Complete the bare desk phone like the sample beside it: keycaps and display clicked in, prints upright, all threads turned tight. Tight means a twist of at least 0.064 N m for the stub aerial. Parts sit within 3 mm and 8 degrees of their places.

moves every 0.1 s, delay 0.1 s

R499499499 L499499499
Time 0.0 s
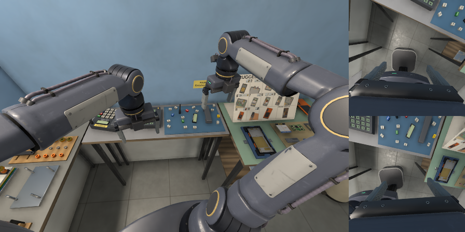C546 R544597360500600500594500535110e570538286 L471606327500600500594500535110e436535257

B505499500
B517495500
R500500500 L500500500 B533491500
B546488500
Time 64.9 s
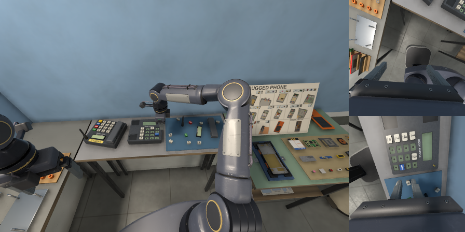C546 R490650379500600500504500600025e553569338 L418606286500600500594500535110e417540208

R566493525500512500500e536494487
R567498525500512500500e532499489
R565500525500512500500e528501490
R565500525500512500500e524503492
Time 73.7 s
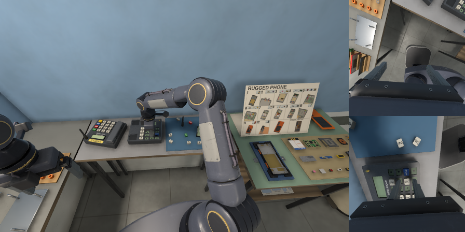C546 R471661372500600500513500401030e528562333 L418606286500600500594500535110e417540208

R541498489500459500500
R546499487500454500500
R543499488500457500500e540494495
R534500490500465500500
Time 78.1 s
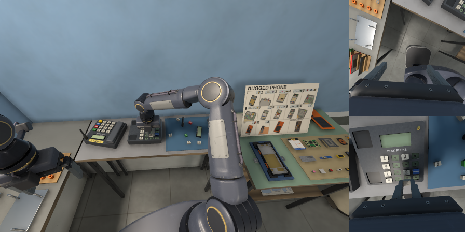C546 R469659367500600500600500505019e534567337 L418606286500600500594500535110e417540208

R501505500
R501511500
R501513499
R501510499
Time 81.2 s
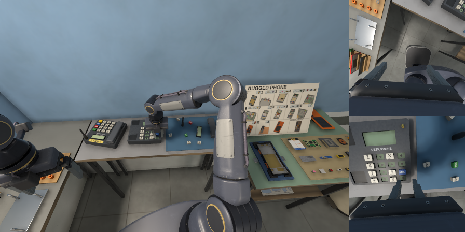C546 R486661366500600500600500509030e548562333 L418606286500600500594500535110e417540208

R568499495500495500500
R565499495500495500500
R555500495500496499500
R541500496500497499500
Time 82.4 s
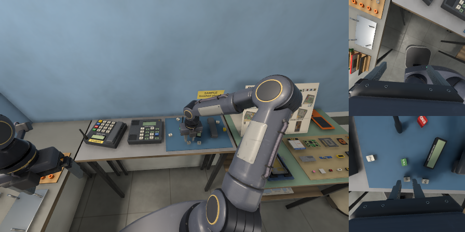C546 R522666364500600500598500519030e568558324 L418606286500600500594500535110e417540208

R500505499
R500511499
R500513499
R500511499500499500500
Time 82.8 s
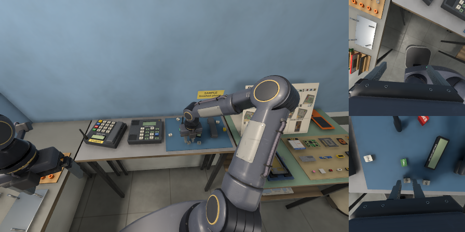C546 R522670364500600500598500519030e567560326 L418606286500600500594500535110e417540208

R501507499
R501505499
hold
hold
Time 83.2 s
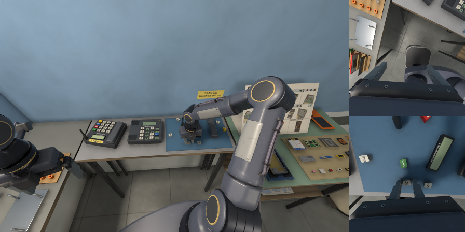C546 R522672363500600500598500519030e567561327 L418606286500600500594500535110e417540208

hold
R500499499500500500470
hold
hold
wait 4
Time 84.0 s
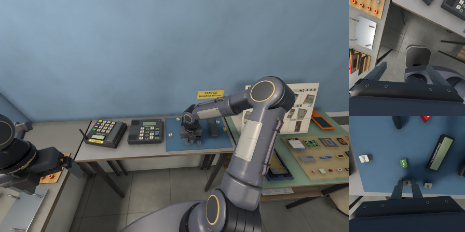C546 R522672363500600500598500519019e567561327 L418606286500600500594500535110e417540208

hold
R500496500
R499491500
R492480501500501500500
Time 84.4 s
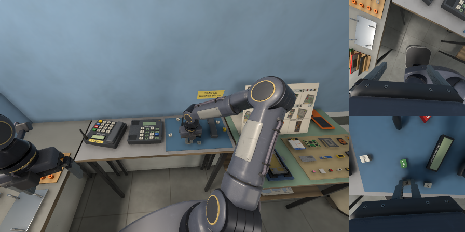C546 R522671364500600500598500519019e567560326 L418606286500600500594500535110e417540208

R481467504500502500500
R466464509500503500500
R449472513500504500500
R438485516500505500500e464514524
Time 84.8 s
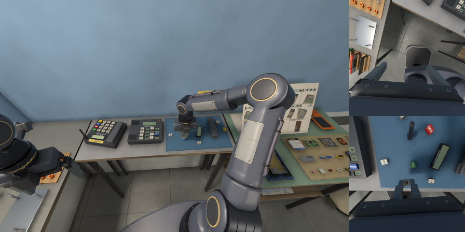C546 R508658368500600500599500515019e561558327 L418606286500600500594500535110e417540208

R434494517500505500500e458520528
R435499517500505500500e455522526
R436499516501505500500e451522521
R445500514501504500500
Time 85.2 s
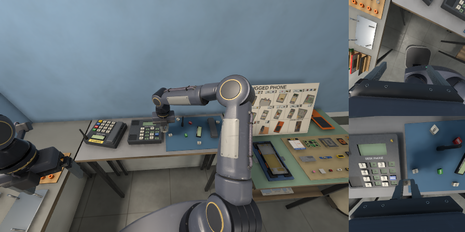C546 R481657375501600499600500508019e542567337 L418606286500600500594500535110e417540208

R458500510501503501500
R476500506
R489499503
R498501501500500500500
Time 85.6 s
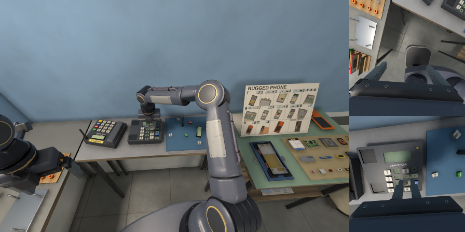C546 R468657378500600500600500505019e532571340 L418606286500600500594500535110e417540208

R501505500
R501506499
hold
hold
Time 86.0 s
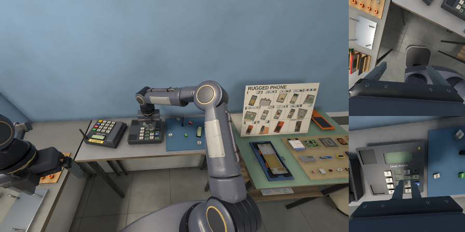C546 R468659378500600500600500505019e531572340 L418606286500600500594500535110e417540208

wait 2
R501505500
R501511500
R501513499
R501509499
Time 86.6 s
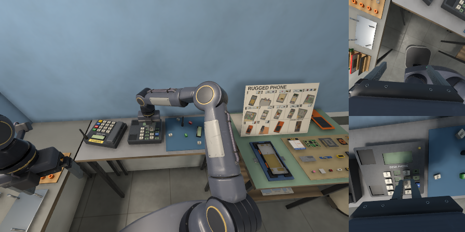C546 R468662378500600500600500505019e531574341 L418606286500600500594500535110e417540208

R501507499
R501506499
R501507499
R501508499
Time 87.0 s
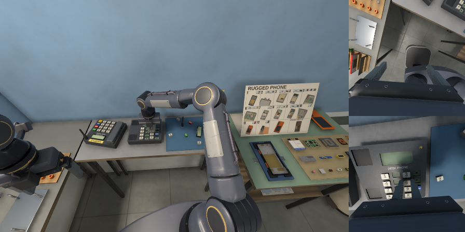C546 R469665378500600500600500505019e530575342 L418606286500600500594500535110e417540208

R501510499
R501513499
R501510499
R500505500
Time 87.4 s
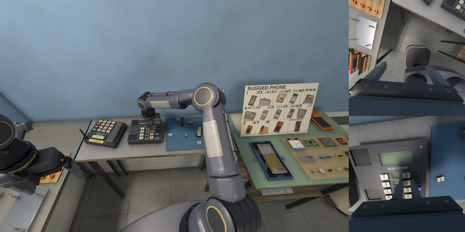C546 R468666379500600500600500505019e530575343 L418606287500600500594500535110e417540209

R500502500
R500499500
R500498500
hold
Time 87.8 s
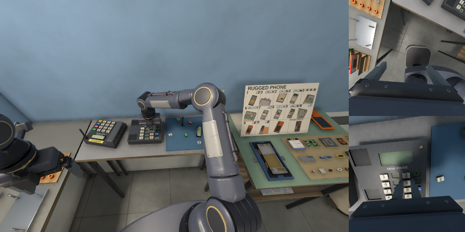C546 R469665378500600499600500505019e530575342 L418606286500600500594500535110e417540208

hold
R500498500501500500510
R500498500501500500507
hold
hold
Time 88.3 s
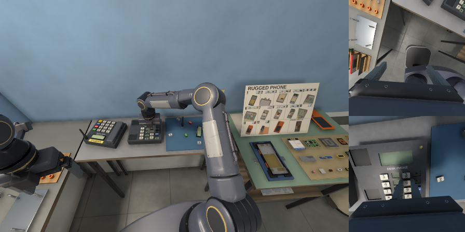C546 R469666378501600500600499505020e530575342 L418606286500600500594500535110e417540208

hold
hold
R501496499
R501490498
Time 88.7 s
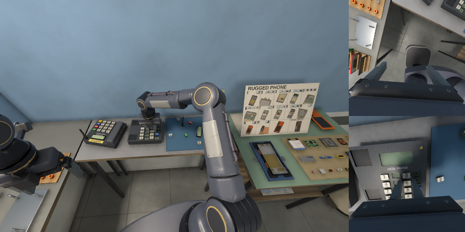C546 R468665378500600500600500505026e530574341 L418606286500600500594500535110e417540208

R507488498e509496499
R517490498500498500500
R534494499500496500500
R549497498500493501500
